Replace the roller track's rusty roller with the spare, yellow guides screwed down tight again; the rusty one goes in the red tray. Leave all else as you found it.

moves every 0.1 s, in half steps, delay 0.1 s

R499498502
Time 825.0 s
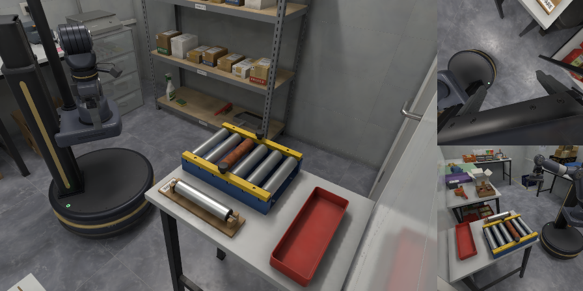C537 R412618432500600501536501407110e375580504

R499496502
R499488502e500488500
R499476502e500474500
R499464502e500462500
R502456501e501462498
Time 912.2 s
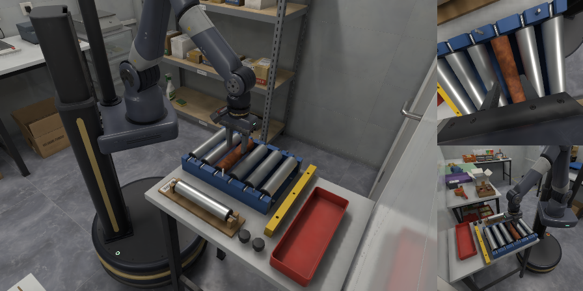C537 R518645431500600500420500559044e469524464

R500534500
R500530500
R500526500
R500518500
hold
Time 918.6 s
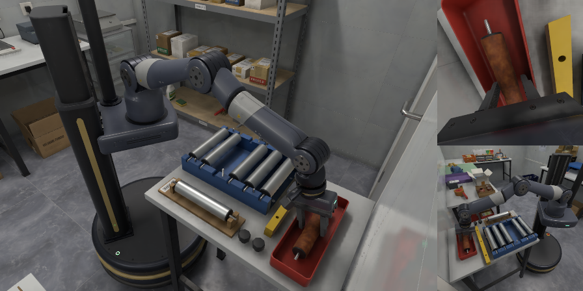C537 R567660366519597485422524558047e497577429

R499460502
R499440502
R489428504502488501500
R475420510503470504500
R449428517503452508500
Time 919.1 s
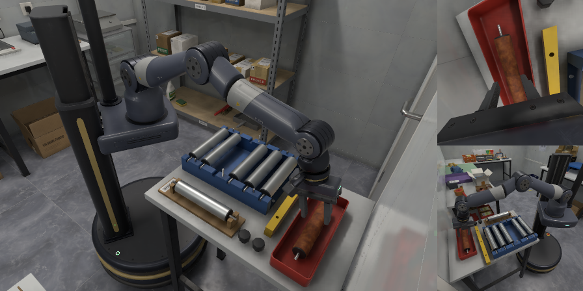C537 R566647366520597487418523553047e495571430

R418446526504434511500
R395462533503424513509
R385478535501424512500
R388492534501428512500
R384498532500430513500
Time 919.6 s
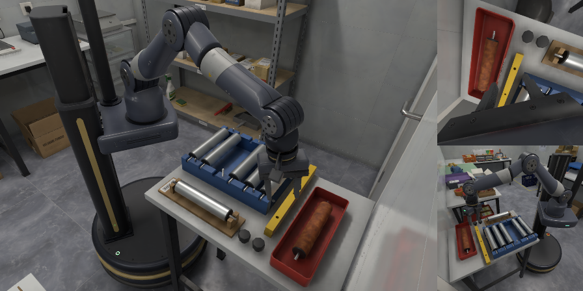C537 R542636373515599500401514494056e482550433

R384504532498434513500
R384508532497436512500
R382510531495438511500
R386512528494444508500
R393516528495452506500
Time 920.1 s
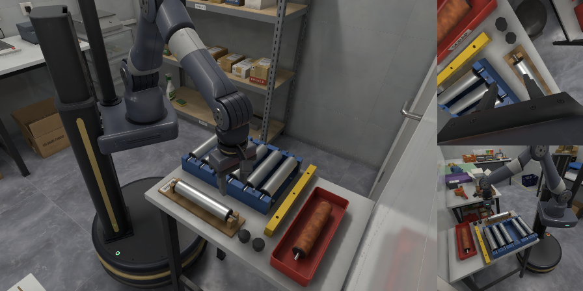C537 R507638382504600502424504435056e465533440

R407516526496462507500
R430512519497474505500
R456506512498484504500
R476504508499492502500
hold
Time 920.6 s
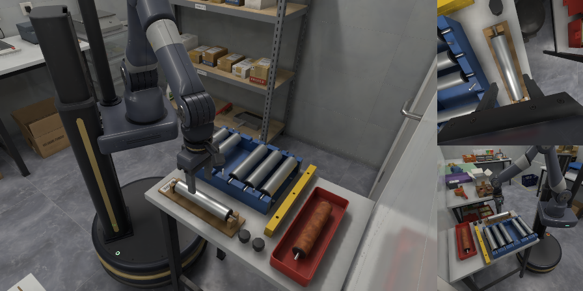C537 R491641386500600500441500419056e458528444

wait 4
R500500500
hold
hold
hold
R504508502
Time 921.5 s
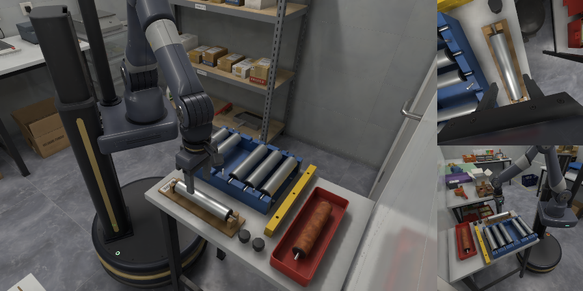C537 R491641386500600500441500420056e458529444

R506518501
R506534501
R504546500
R502554501
R502548501
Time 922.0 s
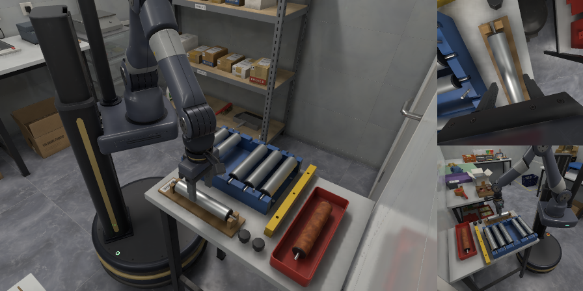C537 R492651386500600500441500420056e461533439

R500534500
R499522502
R499510502
R499504502500500500460
R500500500500500500460
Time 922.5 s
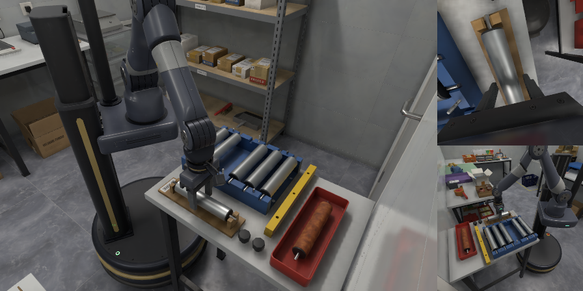C537 R492657387500600500441500420053e463535436

R500498500500500500460
R499498502500500500460
R499498502498500499462
hold
hold
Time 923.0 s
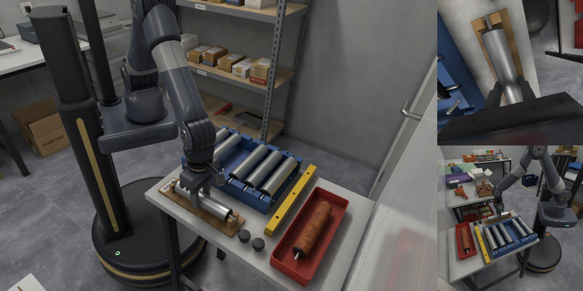C537 R492657387500600500441500420037e463535436

R500496500500500500500
R500492500
R500482500
R499468502
R499448502
R501432503500502500500
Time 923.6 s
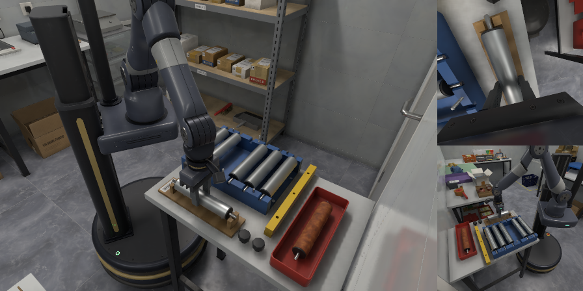C537 R492652386500600500441500420037e461532439

R505434509500514500500
R510440521500528500500
R519456538500542500500
R530472553500552500500
R537482561501558498500
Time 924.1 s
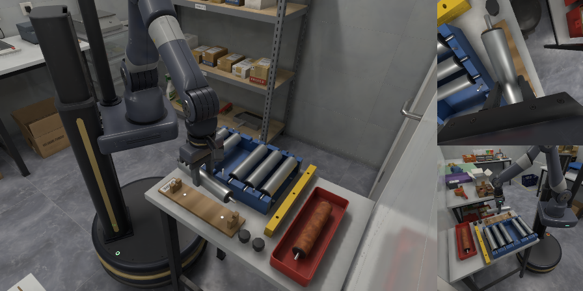C537 R495638392500600500423500437037e459526449

R537486565501558498500
R538492568501558498500
R540494569501558498500
R541498571501560498500
R540500569500558500500
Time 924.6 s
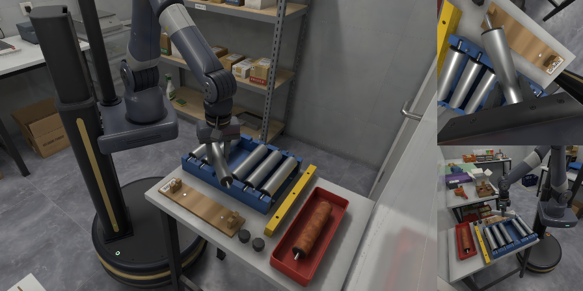C537 R504635408500600500402500481037e461523457

R538504568500558500500
R537506565501558498500
R536512562501560498500
R533518556501556498500
R525528544501548498500
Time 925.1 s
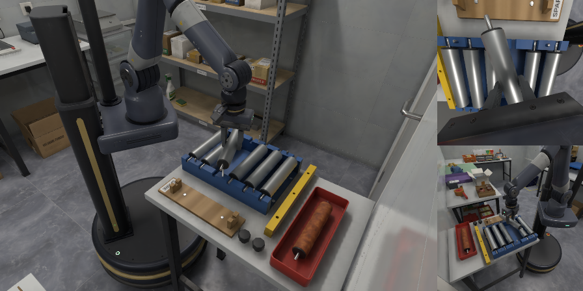C537 R515638427500600499408500540037e466522465

R514532527501538498500
R505532512500522500500
R503526504
R500514500
hold
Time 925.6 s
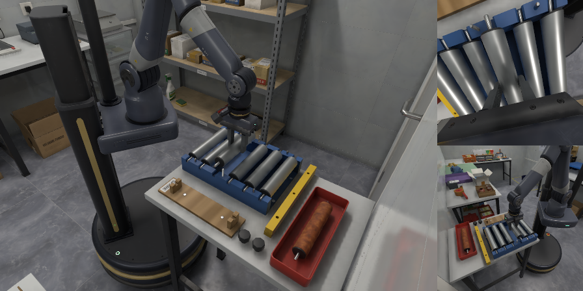C537 R519646432500600499420500560037e471525464

hold
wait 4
R498498499
hold
hold
hold
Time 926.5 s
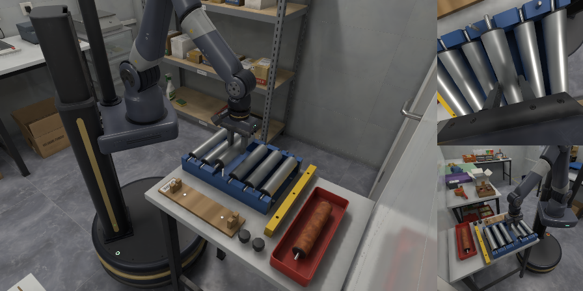C537 R518646432500600499420500559037e471525464

hold
R498504499
R498508499
R497510501503500499500
R499508502
R500508500500500500500
R500508500
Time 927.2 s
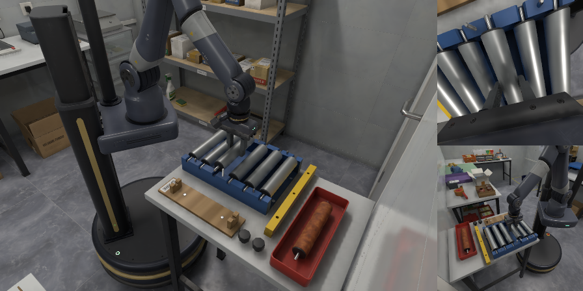C537 R518649432500600501420500559037e472526462

R500508500
R499506502
R499508502
R500508500
R500508500
